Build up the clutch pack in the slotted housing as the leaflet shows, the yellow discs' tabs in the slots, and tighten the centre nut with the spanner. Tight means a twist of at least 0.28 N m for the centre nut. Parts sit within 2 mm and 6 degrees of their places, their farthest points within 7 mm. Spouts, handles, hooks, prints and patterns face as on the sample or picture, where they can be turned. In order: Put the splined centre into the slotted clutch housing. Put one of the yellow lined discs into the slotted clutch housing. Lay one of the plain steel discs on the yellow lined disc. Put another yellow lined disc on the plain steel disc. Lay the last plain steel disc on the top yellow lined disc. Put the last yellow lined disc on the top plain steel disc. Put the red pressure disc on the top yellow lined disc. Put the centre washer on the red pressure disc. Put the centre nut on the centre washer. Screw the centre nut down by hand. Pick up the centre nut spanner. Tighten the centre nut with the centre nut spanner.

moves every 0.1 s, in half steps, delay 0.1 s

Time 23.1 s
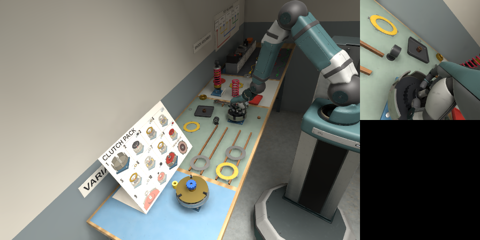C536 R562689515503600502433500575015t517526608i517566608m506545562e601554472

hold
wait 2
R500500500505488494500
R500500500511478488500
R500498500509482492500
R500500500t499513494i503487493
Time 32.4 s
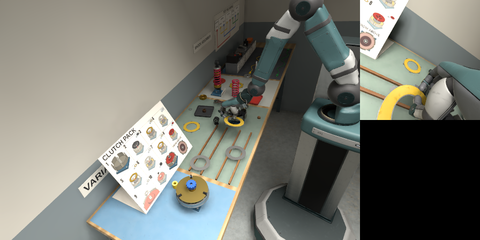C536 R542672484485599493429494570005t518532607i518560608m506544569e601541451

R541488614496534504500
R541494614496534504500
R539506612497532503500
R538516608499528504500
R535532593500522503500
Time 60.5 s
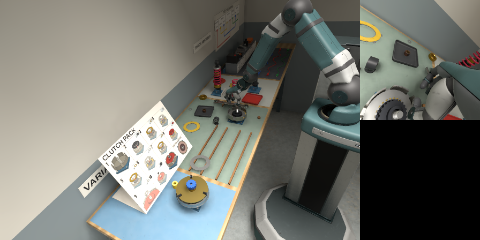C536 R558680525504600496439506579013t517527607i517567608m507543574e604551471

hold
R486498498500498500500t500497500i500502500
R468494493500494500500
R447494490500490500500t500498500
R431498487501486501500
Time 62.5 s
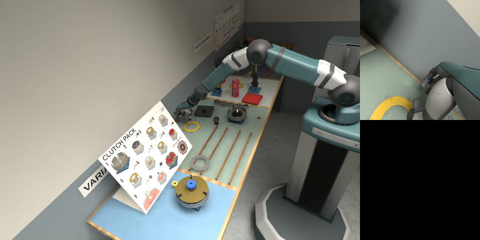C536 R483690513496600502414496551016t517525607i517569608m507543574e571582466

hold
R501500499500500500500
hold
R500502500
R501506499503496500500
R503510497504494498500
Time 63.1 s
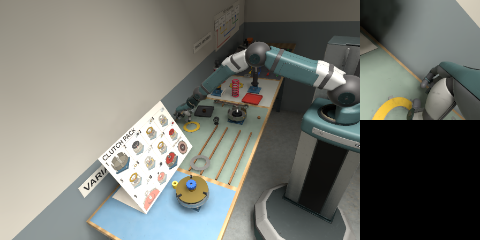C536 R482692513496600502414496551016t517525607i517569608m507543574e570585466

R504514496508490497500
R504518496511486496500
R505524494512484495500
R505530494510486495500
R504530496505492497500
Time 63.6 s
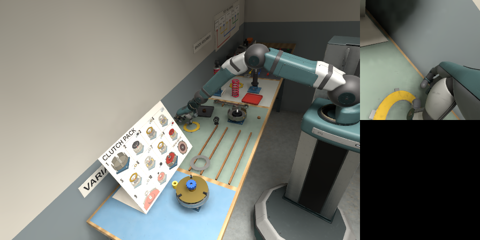C536 R483696512498600510409495541016t517525607i517569608m507543574e569586466

R501526499
R500518500
R500514500
hold
R500506500
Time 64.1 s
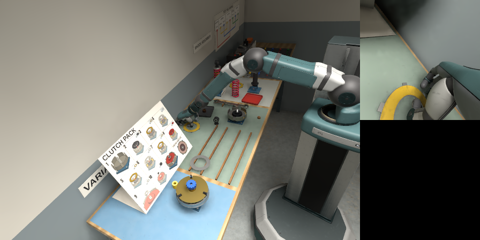C536 R484702512499599512408495538016t517525606i517569608m507543574e568590466

Rt500505500i500495500
hold
hold
Rt501502501i501495500
hold
Rt501501501i501495501
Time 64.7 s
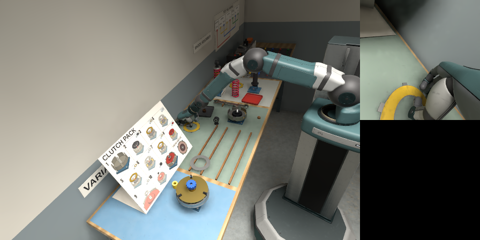C536 R483702512499599512408495538010t517529606i518565607m507543574e568591466

Rt501502500i500495500
Rt500498500i500495500
Rt501502499i500498498
Rt501503499i501497498m500500498
Rt501505499
Ri501496499m500500497
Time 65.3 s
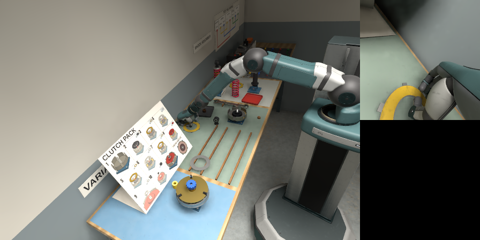C536 R483702512499599512408495538007t517530606i518561607m507544574e568591466

Rt500502499
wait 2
R500498500
R500488500i500495498m500500499
R500472500
R504456498t500503498i500494497
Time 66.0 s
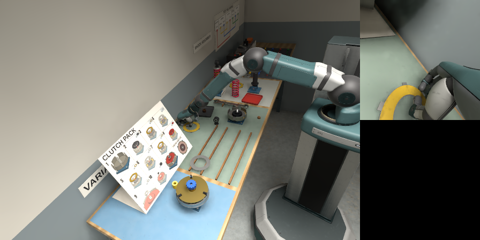C536 R483701512500599512408495538006t517531606i518561608m507544571e568590466

R518442497m500500499
R537432495500502500500t500504497i501493497m500500498
R559428494500504500500t500505497
R575430491499506499500
R586436491497508500500t500506496i502492496m500500498
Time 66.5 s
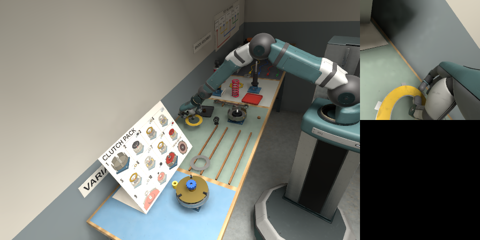C536 R490686511499599512408494539006t518531607i518561608m507544569e574574464

R593444492497510500500t500507496
R601458491497514500500i502491496m500501498
R606468495494516500500t500508495i501491495
R609476500494518500500
R610482509493522502500t500509495i501490495m500500498
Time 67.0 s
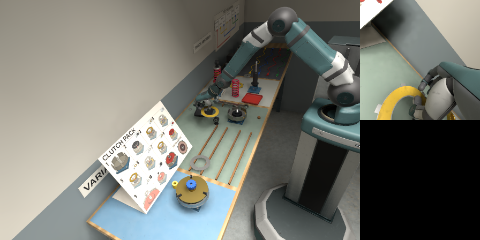C536 R512673508499599511412494547006t518531607i519560608m507544566e589554460

R608488520492526503500
R604492533492530503500t500511493i502489494m500500498
R597504551493532505500
R586516563495530503500
R565532563496524502500
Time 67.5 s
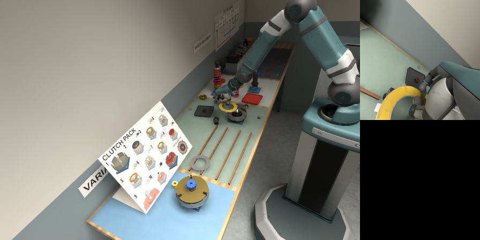C536 R541670514496600505427494568006t517531607i518560608m507544564e602545461

R543542554497518500500
R523544537500510500500
R514538520m500501499
R506522508
hold
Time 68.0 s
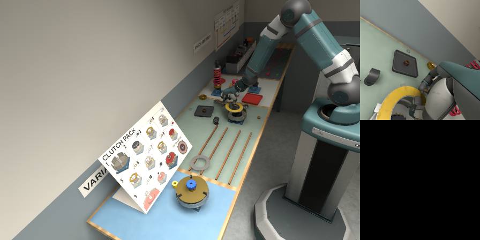C536 R551680525496600503437495578007t517531607i518560608m507545564e602551470

hold
hold
R501508501493500493500
R500516503487500488500t500509494i502490496
R497524503488500489500t500508494i502491496
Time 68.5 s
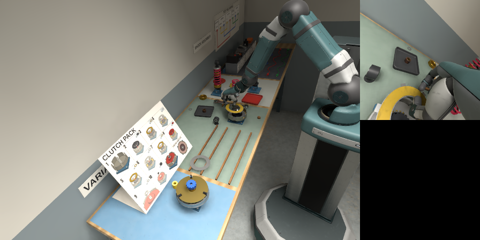C536 R552682525499600500437499578007t517531607i518560608m507545563e601552471

R499526501493500493500t500508495
R500520500t500507495i501492496
R500514500t500506496
R500506500
Rt500504498i501494498
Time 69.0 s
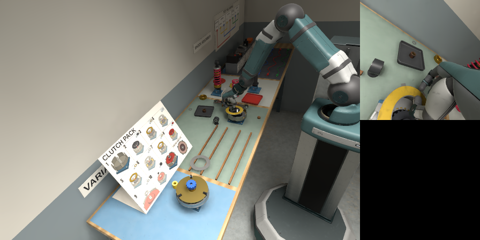C536 R552687525503600495437505578007t517531607i518561608m507545563e599556474

Rt500502499i501498499
Rt500499500i500501500
Rt500497500i500504500
Rt499494500i499506500
Rt500495501i499506500m500499505
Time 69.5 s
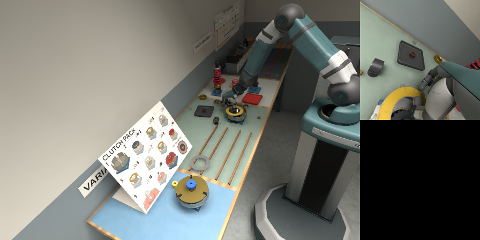C536 R552687525503600495437505578010t517530607i518563609m507545563e599556474

Rt500498499i499503499m500498507
Rm500498507
Rm500500506
Rt500501500m500500505
hold
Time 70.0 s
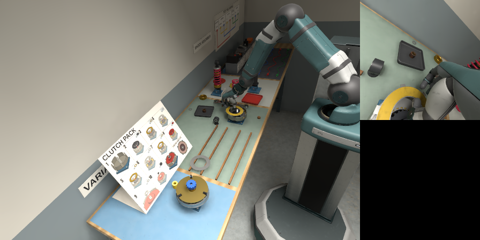C536 R552687525503600495437505578014t517526606i517567608m507544572e599556474

hold
hold
R499500501491500492500
R499498501481498483500
R497496500477494477500
R496496499480488477500
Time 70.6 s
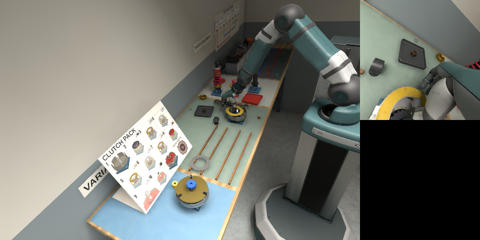C536 R552687525509599489437514577013t517527607i517567608m507543574e599557474

R496498499489478479500
R494498498496470483500
R492498488498470487500
R493498481496476489500
R499500483497486492500
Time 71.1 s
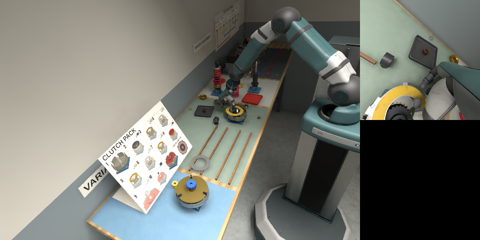C536 R551686524528595484428532561013t517527607i517567608m507543574e596559475

R505500488
R509500492
R509500492500502500500
R509500492
R509500492
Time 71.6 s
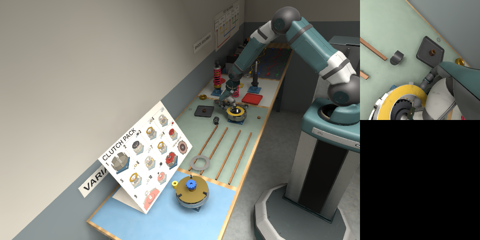C536 R552686521533593484426536556013t517527607i517567608m507543574e596558474

R506498490
R505500488
R501500487500498500500
R499500489
R499500492
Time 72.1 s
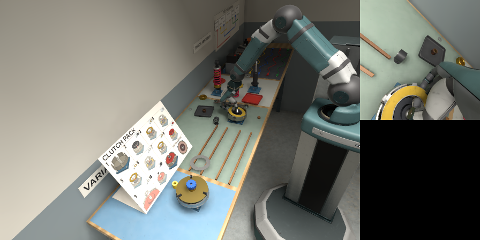C536 R554686518532593484425535556014t517527607i517567608m507543574e597557473

R501500496501500501500i500499500
R497496503505504507500
R496490507508508509500
R501484511511514515500
R509484511512520519500
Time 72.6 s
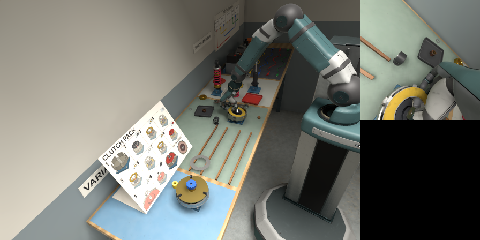C536 R553685518529595486426531559013t517527607i517567608m507543574e597555472

R515484510513522522500
R518486510513522522500
R516488509511520521500
R513490509508518518500
R509494505505510510500
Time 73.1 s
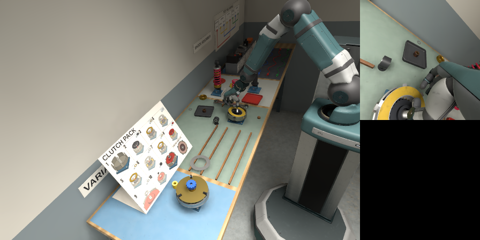C536 R556681521509599494434511575013t517527607i517567608m507543574e602551470

hold
hold
R499500501500500500500
R499498499
R498496487501496499500
R498494472501488496500
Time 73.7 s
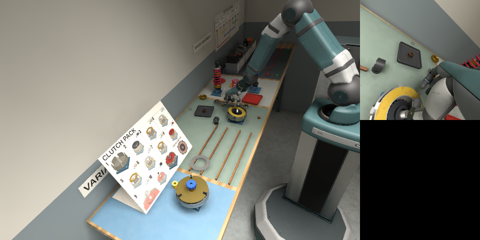C536 R556680522504600495437506578013t517527607i517567608m507543574e603550470

R496494459501480490500
R494498449501474487500
R491502447502470486500
R493508448503470487500
R493518451502474489500
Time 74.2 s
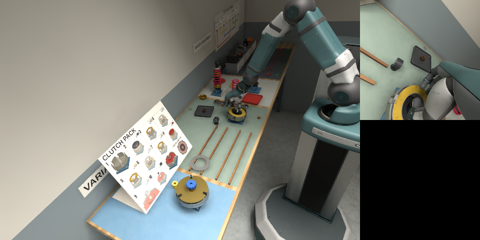C536 R556679513512599498427510567013t517527607i517567608m507543574e602547465

R494526455501478493500
R494532471501488496500
R496530489
R503520497
R508508497
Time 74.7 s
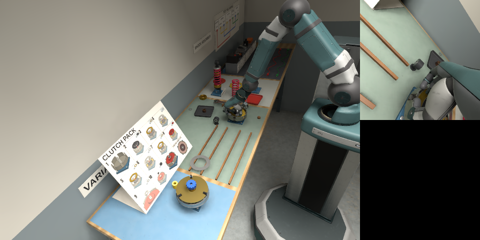C536 R555685503519598503416515553013t517527607i517567608m507543574e598550464

R511500494
R509498492
R508500494
R507500493
hold
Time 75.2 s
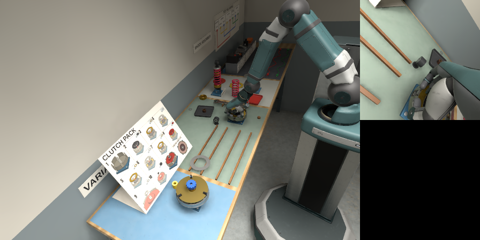C536 R557687502519598503416515553013t517527607i517567608m507543574e598550464

R503498497
R499486499
R496474496
R496466496
R499468499
